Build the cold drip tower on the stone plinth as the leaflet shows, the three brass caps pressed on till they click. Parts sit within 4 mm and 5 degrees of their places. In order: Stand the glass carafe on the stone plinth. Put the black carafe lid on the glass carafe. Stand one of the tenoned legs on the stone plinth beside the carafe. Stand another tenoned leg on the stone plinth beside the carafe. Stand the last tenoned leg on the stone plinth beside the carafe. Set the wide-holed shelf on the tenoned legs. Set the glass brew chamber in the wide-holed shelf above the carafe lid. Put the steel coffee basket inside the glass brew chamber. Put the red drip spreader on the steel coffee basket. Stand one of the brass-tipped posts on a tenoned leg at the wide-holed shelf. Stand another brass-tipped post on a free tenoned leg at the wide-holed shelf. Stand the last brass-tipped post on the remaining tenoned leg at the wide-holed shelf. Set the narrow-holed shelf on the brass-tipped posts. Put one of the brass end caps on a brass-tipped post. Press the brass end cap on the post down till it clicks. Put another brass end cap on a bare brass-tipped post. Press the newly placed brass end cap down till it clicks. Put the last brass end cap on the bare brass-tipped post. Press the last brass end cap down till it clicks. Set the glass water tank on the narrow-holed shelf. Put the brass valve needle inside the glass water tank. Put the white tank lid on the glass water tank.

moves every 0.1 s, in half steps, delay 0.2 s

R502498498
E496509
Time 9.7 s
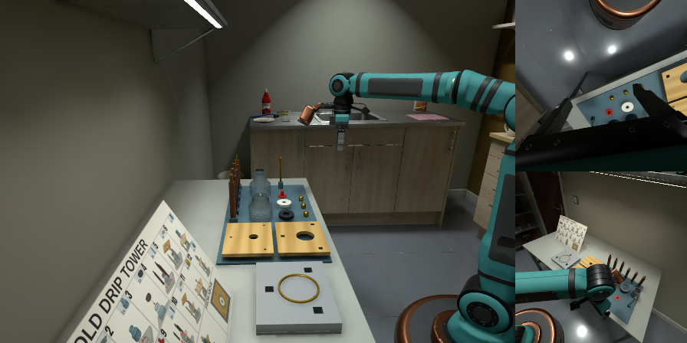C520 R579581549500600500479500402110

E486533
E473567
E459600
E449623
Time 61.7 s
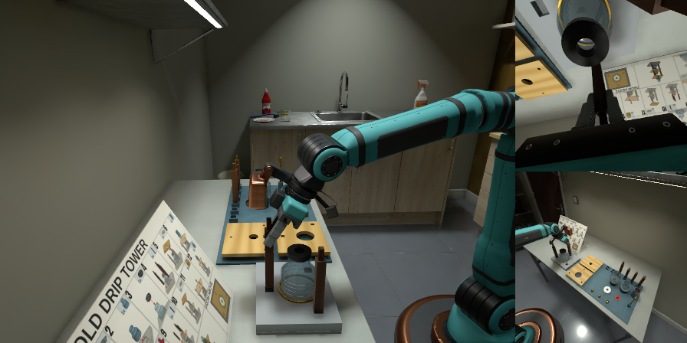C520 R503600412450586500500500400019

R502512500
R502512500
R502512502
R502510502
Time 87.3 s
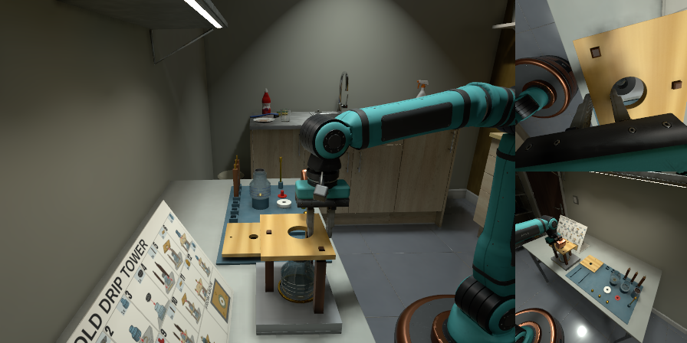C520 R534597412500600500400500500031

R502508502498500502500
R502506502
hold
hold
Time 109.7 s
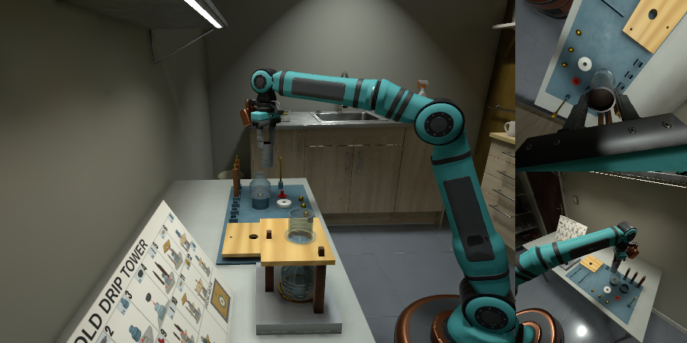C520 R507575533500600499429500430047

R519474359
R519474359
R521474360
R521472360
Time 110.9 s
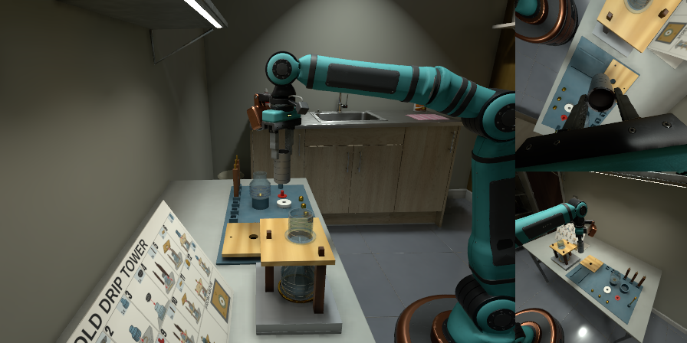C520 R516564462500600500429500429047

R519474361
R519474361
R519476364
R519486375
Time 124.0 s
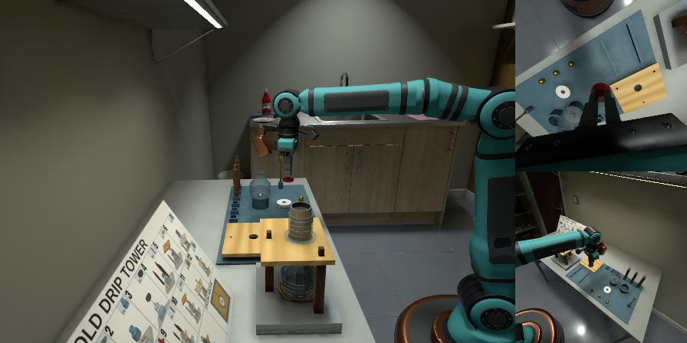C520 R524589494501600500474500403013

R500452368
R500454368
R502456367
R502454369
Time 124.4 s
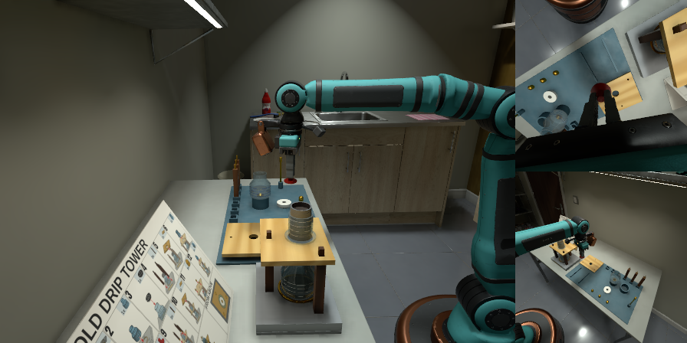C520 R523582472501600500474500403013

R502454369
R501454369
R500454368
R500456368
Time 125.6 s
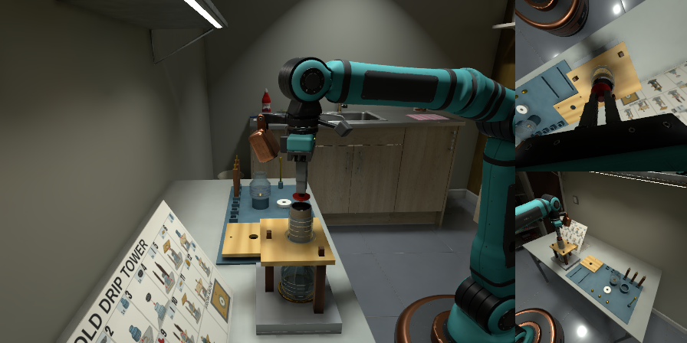C520 R523569412501600500475500403013

R502502501
hold
hold
hold
hold
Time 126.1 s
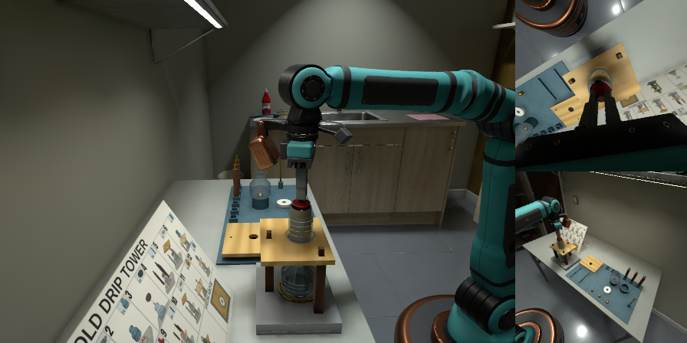C520 R523571412501600499474500403013

R503498505
hold
hold
R503496503
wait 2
R502498501
R502504501
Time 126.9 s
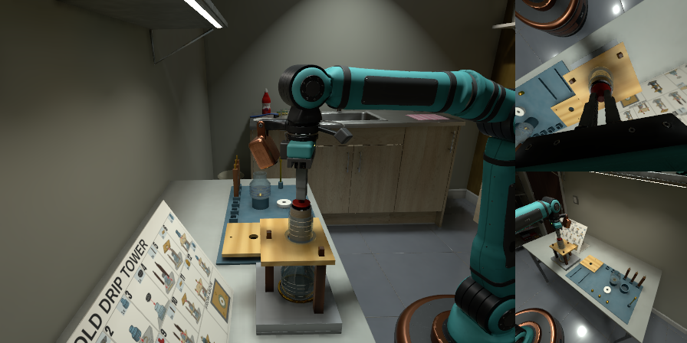C520 R523571412501600499474500403013

R501508504
R501510504
R503510503
R502510501
R502510501
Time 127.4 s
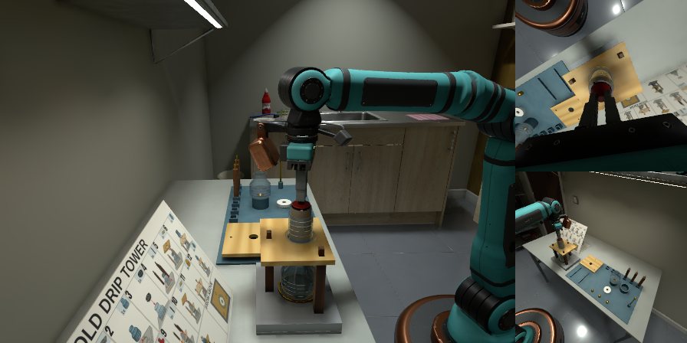C520 R523573412501600499474500403013

R502510501
R502510501
hold
hold
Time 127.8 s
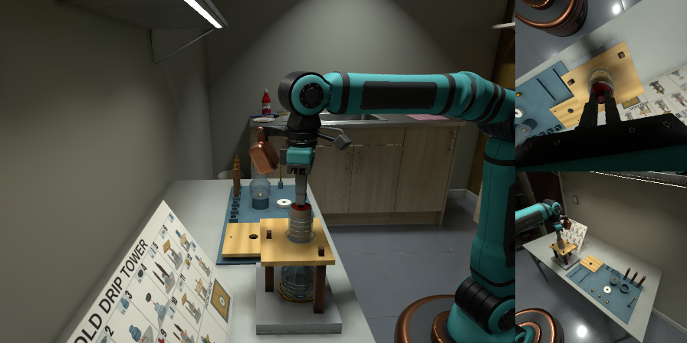C520 R523575412501600499474500403013

hold
R502498501500500500518
hold
hold
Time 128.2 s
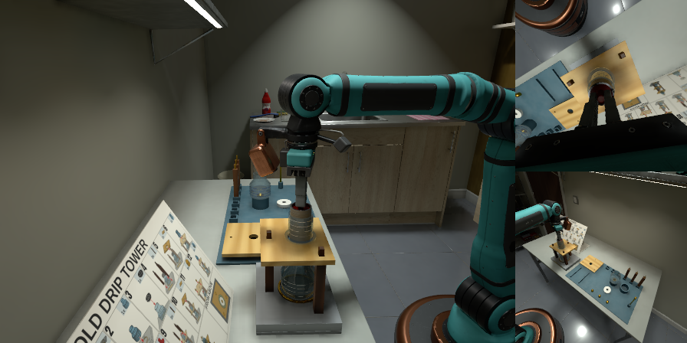C520 R523576412501600499474500403013

hold
R502486501
R503464503
R500446515500498500500
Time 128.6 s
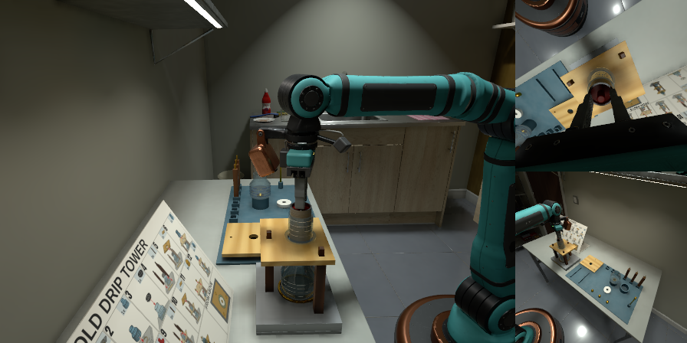C520 R523576412501600500474500403031

R491436537500494500500
R480444567500486500500
R471466596500478500500
R464488619500470500500
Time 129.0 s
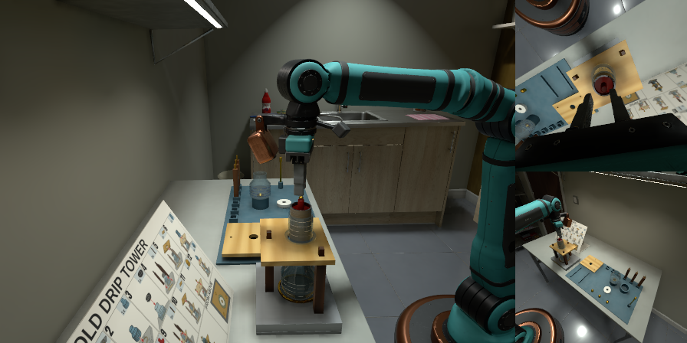C520 R522568416501600500476500403031

R460506630500464500500
R459514634500458500500
R460518632500456500500
R460520629500454500513
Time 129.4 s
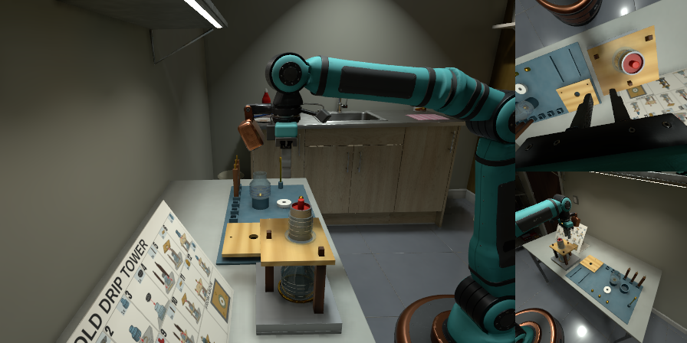C520 R515566435501600499494499400031

R462520625502452500500
R464518621502452502500
R466518618502452502500
R465518615500452500500
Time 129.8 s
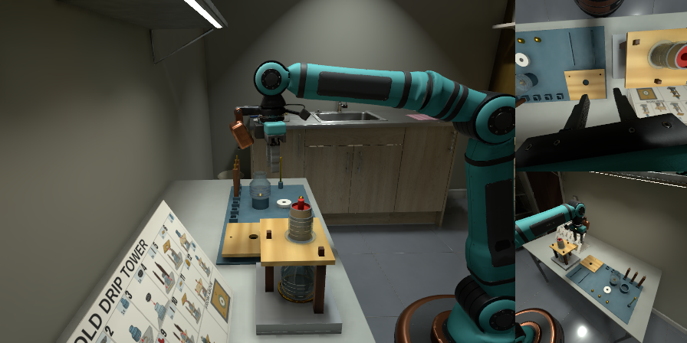C520 R508570456502600500521499402044

R466518611500452500500
R467518610500452500500
R467518609502454501500
R468516608502454501500
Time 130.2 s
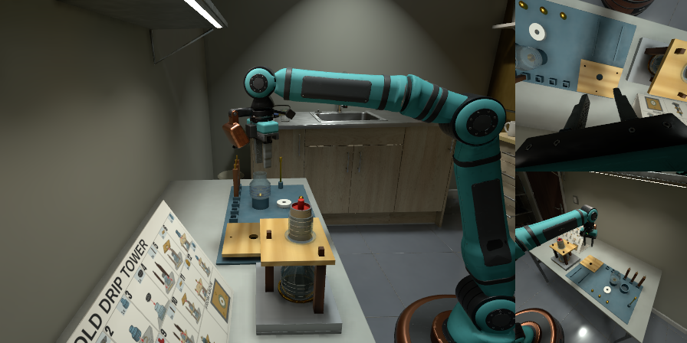C520 R502573475502600500547499412044

R466518608502452501500
R467516608500452500500
R467518610500452500500
R466518611500452500500
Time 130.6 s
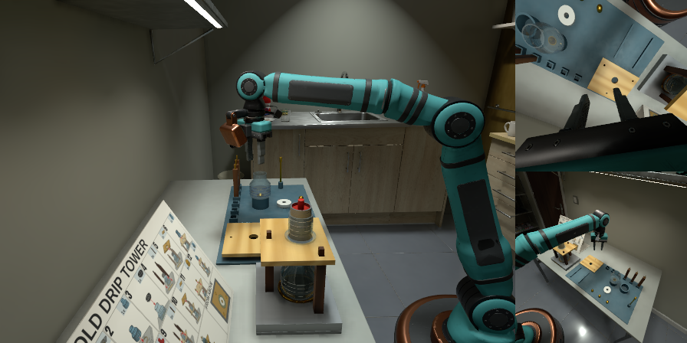C520 R496576493501600500569499428044

R465518613501452502500
R465518615501452502500
R463518618501454502500
R461520623500454500500
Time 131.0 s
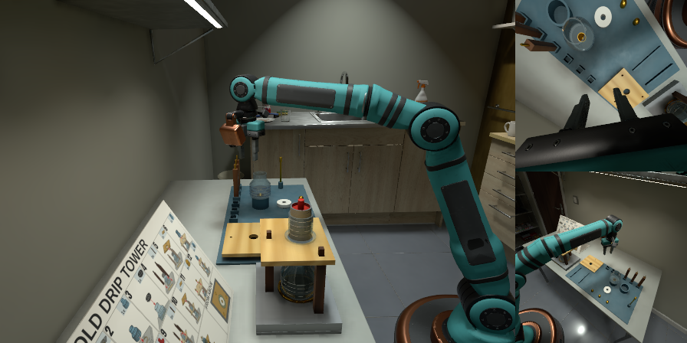C520 R490580512501600500587499450044

R460522625500454500500
R458524629500456500500
R461526628502458499500
R463534619502464500500
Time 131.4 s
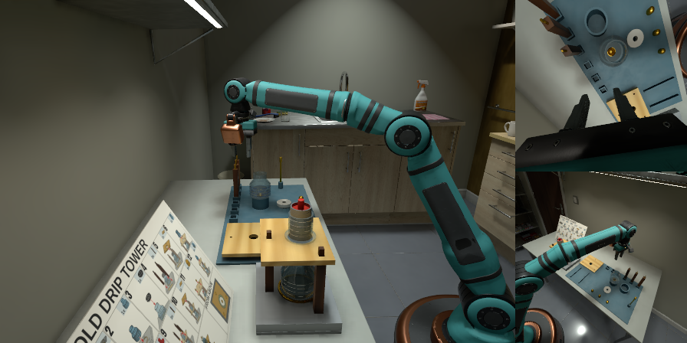C520 R483583533501600500597499475044

R470546600502470500500
R478552573500478500500
R487548543500486502500
R495536520
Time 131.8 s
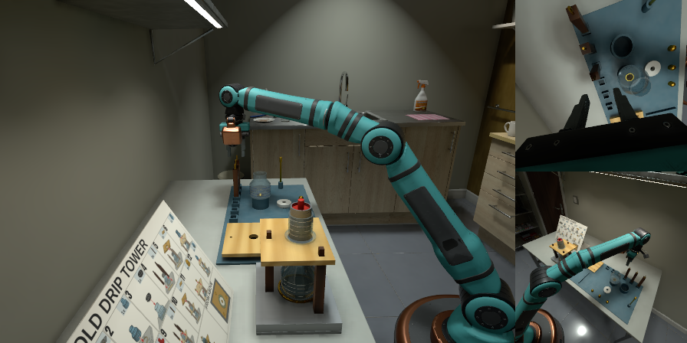C520 R477590552501600500600499495044

hold
R500508500502500500500
hold
hold
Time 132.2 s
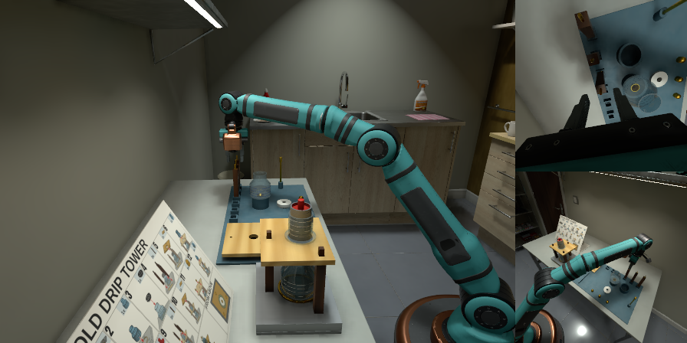C520 R476596557500600500600500500044

hold
R502496498
hold
R502496496
R502496494
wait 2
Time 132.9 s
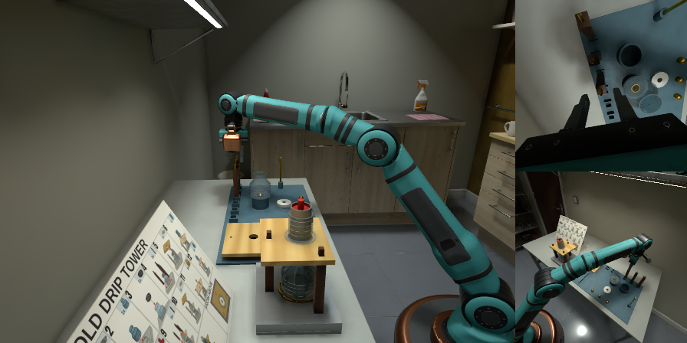C520 R475596557500600501600500500044

hold
R502518498
R502540498
R502562498
R502572496
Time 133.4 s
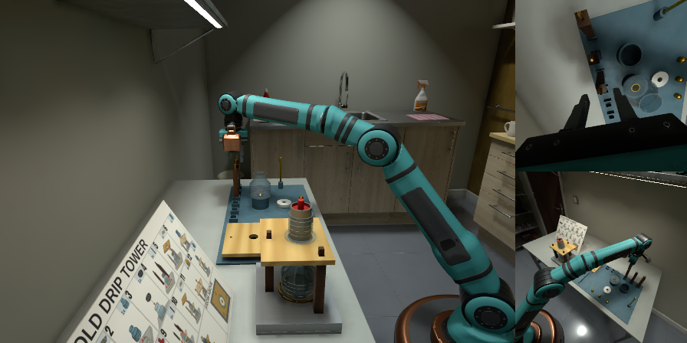C520 R475597556500600501600500500044

R502564496
R502550496
R502528498
hold
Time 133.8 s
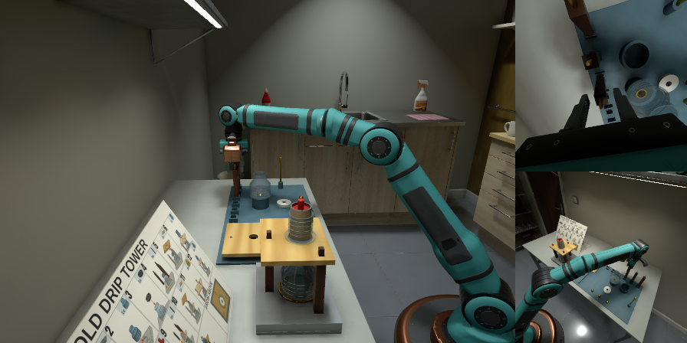C520 R475608556500600501600500500044

hold
hold
R502496498500500500467
hold
